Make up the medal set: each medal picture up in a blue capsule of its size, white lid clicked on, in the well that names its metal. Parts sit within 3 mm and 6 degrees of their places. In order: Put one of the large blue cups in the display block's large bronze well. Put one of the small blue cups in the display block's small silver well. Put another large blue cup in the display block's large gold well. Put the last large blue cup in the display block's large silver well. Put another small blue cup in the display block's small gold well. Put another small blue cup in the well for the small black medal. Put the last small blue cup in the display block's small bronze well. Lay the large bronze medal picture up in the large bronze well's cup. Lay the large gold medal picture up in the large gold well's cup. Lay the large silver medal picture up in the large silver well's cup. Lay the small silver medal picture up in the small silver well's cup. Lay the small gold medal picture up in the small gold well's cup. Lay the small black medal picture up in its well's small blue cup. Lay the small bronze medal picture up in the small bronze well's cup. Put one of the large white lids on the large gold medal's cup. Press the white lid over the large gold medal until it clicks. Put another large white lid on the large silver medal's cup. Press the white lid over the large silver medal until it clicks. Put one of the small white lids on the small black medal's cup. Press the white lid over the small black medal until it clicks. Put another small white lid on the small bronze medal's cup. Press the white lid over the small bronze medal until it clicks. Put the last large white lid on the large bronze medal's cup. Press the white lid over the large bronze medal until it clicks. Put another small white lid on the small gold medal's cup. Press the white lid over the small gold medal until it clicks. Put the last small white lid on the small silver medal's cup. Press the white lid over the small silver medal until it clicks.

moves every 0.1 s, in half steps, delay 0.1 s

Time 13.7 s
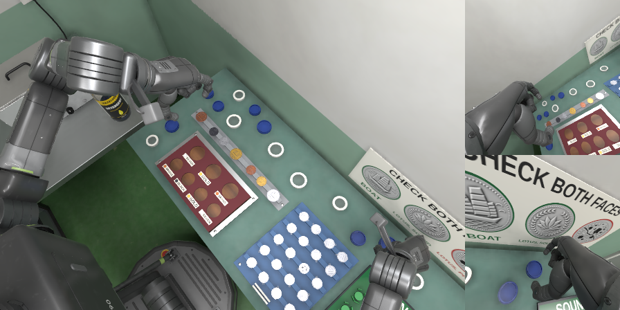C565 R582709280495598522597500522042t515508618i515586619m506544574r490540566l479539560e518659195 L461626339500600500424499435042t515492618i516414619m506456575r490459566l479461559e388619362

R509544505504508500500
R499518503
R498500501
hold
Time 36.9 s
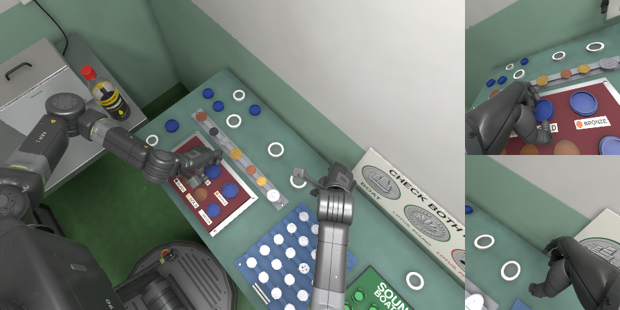C565 R539702322482597516564500577048t515504624i515590624m506543574r490540566l479539559e516660218 L459720337521597486443500418028t516482607i516424607m506456567r490459560l479459554e365665361

L498476501t500503501i500497502
L493460505t499507507i499493508m500500503r500500502l500500502
L475456528t499508511i499492511m500501505r500501503l500502503
L453460551m500500505r500502503l500501504
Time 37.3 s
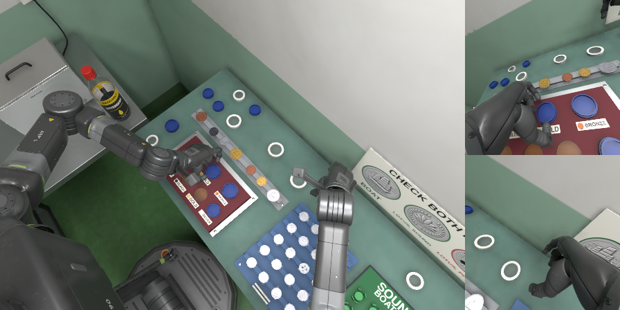C565 R539702322482597516564500577048t515504624i515590624m506543574r490540566l479539559e516660218 L458715338521597486443500418036t515488612i516418613m506456569r490459561l478460555e364664361

L435472575t500503504m500500504r500501503l501501503
L425480583
L421488589e399442488
L420494587r500500501
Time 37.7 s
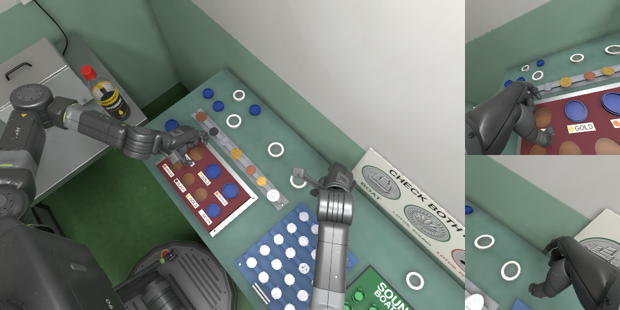C565 R539702322482597516564500577048t515504624i515590624m506543574r490540566l479539559e516660218 L446710352521597486443500418042t515492618i515414619m506456574r490460565l479461559e349655362

L423498588
L424504586
L426510585
L430514579
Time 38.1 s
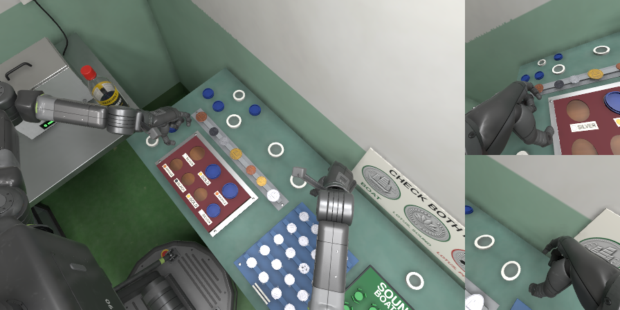C565 R539702322482597516564500577048t515504624i515590624m506543574r490540566l479539559e516660218 L431711369521597486443500418042t515492618i515414619m506456574r490460565l479461559e332646358

L442522563
L459528542
L481520521
L492508508501500502500
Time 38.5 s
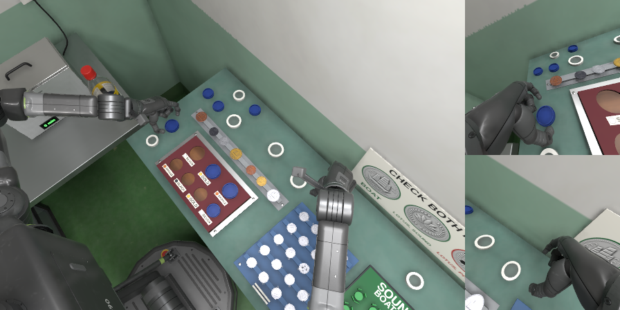C565 R539702322482597516564500577048t515504624i515590624m506543574r490540566l479539559e516660218 L421716381521597486443500418042t515492618i515414619m506456574r490460566l479461559e324642354

L499498498
hold
hold
hold
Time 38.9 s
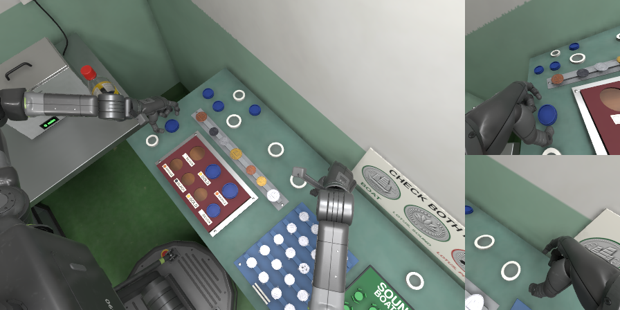C565 R539702322482597516564500577048t515504624i515590624m506543574r490540566l479539559e516660218 L421716382520597486443500418042t515492618i515414619m506456574r490460566l479461559e324642354

hold
hold
L502498495
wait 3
L499514498t500498497i500503496
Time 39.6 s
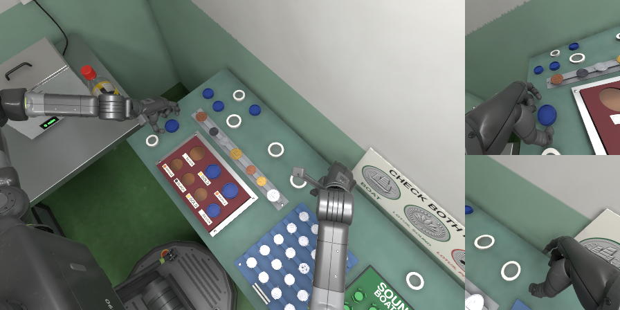C565 R539702322482597516564500577048t515504624i515590624m506543574r490540566l479539559e516660218 L421716381520597486443500418042t515492618i515414619m506456574r490460566l479461559e324642354

L499530498t500495492i500505492
L501538497t500495492i500505492
L501530497t501495493i501504493
Lt501495495i500505496
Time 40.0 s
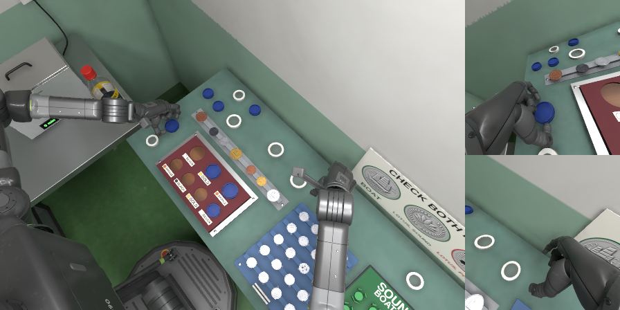C565 R539702322482597516564500577048t515504624i515590624m506543574r490540566l479539559e516660218 L421723381520597486443500418033t515486609i516420610m506456574r490460566l479461559e326644355

L499504498t501496497i500505498
Lt501495499
Lt501495500i501505500
Lt500498499i500502499
Lt500497499i501503499m500500497r500499498l500500498
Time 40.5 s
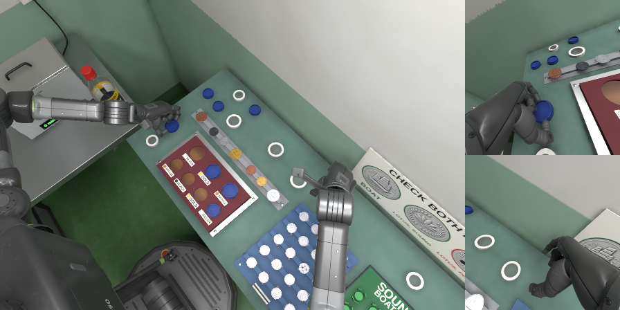C565 R539702322482597516564500577048t515504624i515590624m506543574r490540566l479539559e516660218 L421724381520597486443500418027t516483607i516424608m506456574r490460566l479461559e326645355

L499494498r500500497
L499490498m500500497r500500497l500500497
L501476497m500500497r500500497
L504462494
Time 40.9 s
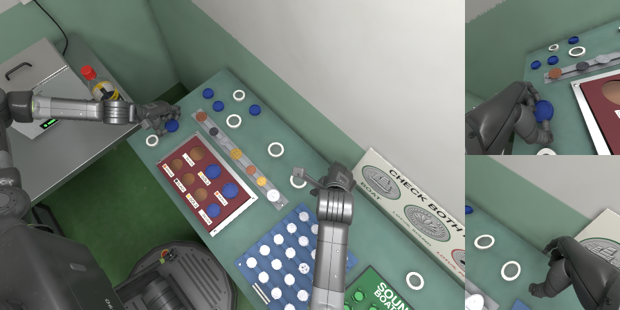C565 R539702322482597516564500577048t515504624i515590624m506543574r490540566l479539559e516660218 L421723381520597486443500418027t516482607i517424608m506456571r490460562l479461556e326644355

L514448483m500500497r500499498l500499498
L527444466
L546450445
L559462430
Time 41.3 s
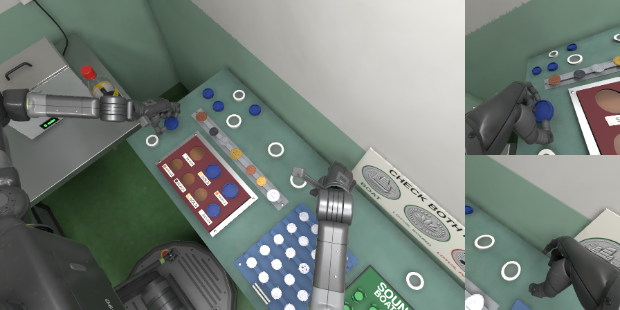C565 R539702322482597516564500577048t515504624i515590624m506543574r490540566l479539559e516660218 L424714378520597486443500418027t516482607i517424608m506456567r490459560l478460554e326643355

L567476423e550522524
L568488422e564526526
L567498423
L560508428
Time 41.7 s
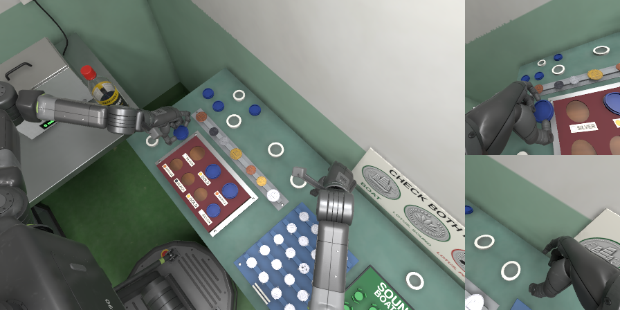C565 R539702322482597516564500577048t515504624i515590624m506543574r490540566l479539559e516660218 L437710364520597486443500418027t516482607i517424608m506456567r490459560l479460554e337648360

L547520442
L532524460
L515518478
L505508491
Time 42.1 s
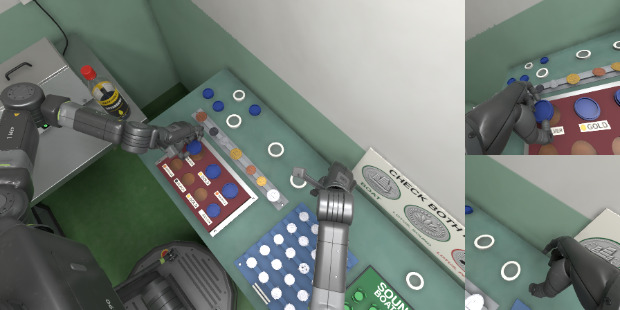C565 R539702322482597516564500577048t515504624i515590624m506543574r490540566l479539559e516660218 L445714354520597486443500418027t516482607i517424608m506456567r490459560l479460554e346654361

hold
L499498498
hold
hold
L498512496
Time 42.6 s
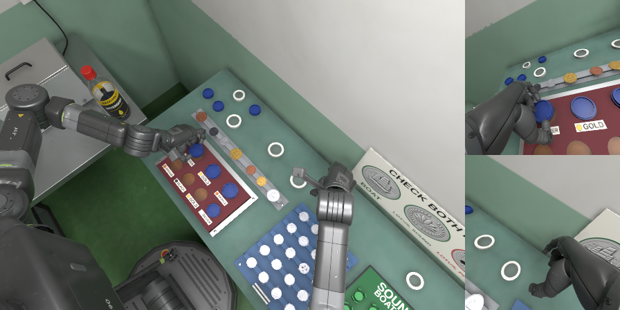C565 R539702322482597516564500577048t515504624i515590624m506543574r490540566l479539559e516660218 L446715353520597486443500418027t516482607i517424608m506456567r490459560l479460554e346655361

L498526496
L498532496
L499522498
L499510498
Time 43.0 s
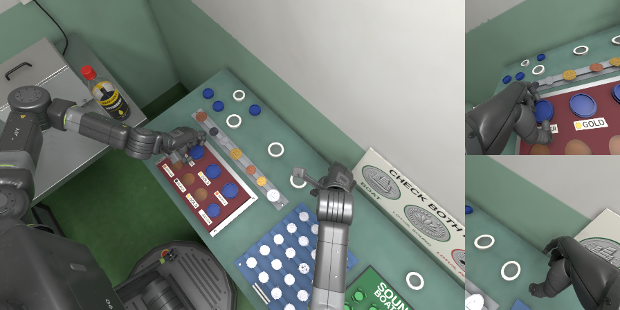C565 R539702322482597516564500577048t515504624i515590624m506543574r490540566l479539559e516660218 L445719353520597486443500418027t516482607i517424608m506456567r490459560l479460554e347657361

L499502498
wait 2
L499498498t500499500i500502500
L499496498t499500500i500501500
L499494498t500501500i500499500
L499490498t500502500i500498500
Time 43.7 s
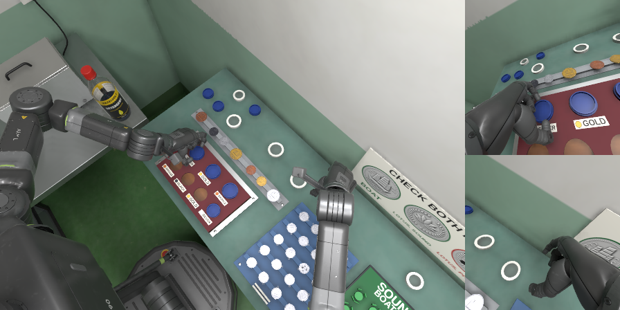C565 R539702322482597516564500577048t515504624i515590624m506543574r490540566l479539559e516660218 L445720353520597486443500418028t516482607i517424608m506456567r490459560l479460554e347657361

L500476500t500503501i500497501
L505464502499498498500t499505504i499495505m500500503r500500502l500500502
L523456518499490498500m500500505r500501504l500501504
L544462535500480500500t499503504i499498503m500500505r500501504
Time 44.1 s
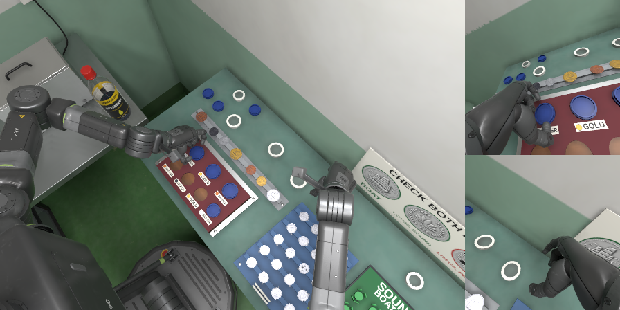C565 R539702322482597516564500577048t515504624i515590624m506543574r490540566l479539559e516660218 L447715354521597486445500417035t516487610i516418612m506456570r490460562l478460556e347656361

L565470554500472500500m500500504e574504514
L578480562500468500500r500500502l501500502
L583484569502466499500
L582490567500466500500
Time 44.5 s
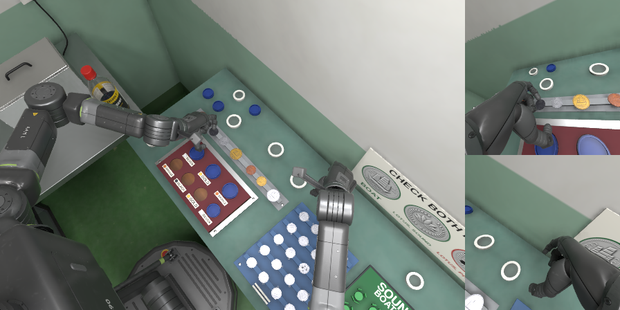C565 R539702322481597516564500577048t515504624i515590624m506543574r490540566l479539559e516660218 L459711364523597489460499408037t515489612i515418613m506457574r490460565l479461559e358656363

L583492569502466499500
L582498567502466499500e603506490
L582502567503466501500
L581504569503466501500
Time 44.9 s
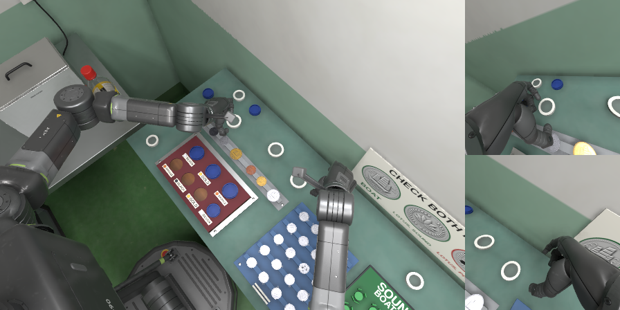C565 R539702322482597516564500577048t515504624i515590624m506543574r490540566l479539559e516660218 L477710380524597495484499401037t515489612i515418613m506456574r491460566l479461560e381659362

L578512564502468499500
L572516560502470499500
L555524546502476499500
L539526533502480499500
